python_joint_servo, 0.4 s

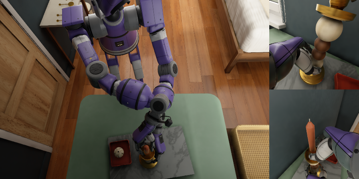R joints 116 -9 -94 46 -135 97 -31, 689 20 1038, 57 7 -82, 13 -99 0, 13, tips 15 28 124, 16 66 125, 6 45 63, -10 44 55. L joints 63 12 -36 73 12 -45 80, 691 25 863, 34 -63 -70, -88 -47 -1, 29, tips 16 -16 124, 17 -76 125, 6 -45 63, -10 -43 55. Torso joints 435. Base. Camera 813 16 1828, -48 1 -88, 19 98 -9
right.servo_j([2.026, -0.164, -1.647, 0.810, -2.358, 1.685, -0.545])
right.gripper.move(0.013)
right.move_thumb(0.015, 0.028, 0.124)
right.move_index(0.016, 0.066, 0.125)
right.move_middle(0.006, 0.045, 0.063)
right.move_ring(-0.010, 0.044, 0.055)
left.servo_j([1.103, 0.204, -0.636, 1.274, 0.209, -0.784, 1.404])
left.gripper.move(0.029)
left.move_thumb(0.016, -0.016, 0.124)
left.move_index(0.017, -0.076, 0.125)
left.move_middle(0.006, -0.045, 0.063)
left.move_ring(-0.010, -0.043, 0.055)
torso.move(0.435)
base.move(0.000, 0.000, 0.000)

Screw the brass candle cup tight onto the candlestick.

right.servo_j([2.034, -0.086, -1.648, 0.937, -2.357, 1.651, -0.578])
right.gripper.move(0.015)
right.move_thumb(0.015, 0.026, 0.125)
right.move_index(0.016, 0.068, 0.125)
left.servo_j([1.102, 0.200, -0.640, 1.259, 0.205, -0.781, 1.404])
left.gripper.move(0.014)
left.move_thumb(0.016, -0.042, 0.118)
left.move_index(0.018, -0.050, 0.119)
left.move_ring(-0.010, -0.042, 0.056)
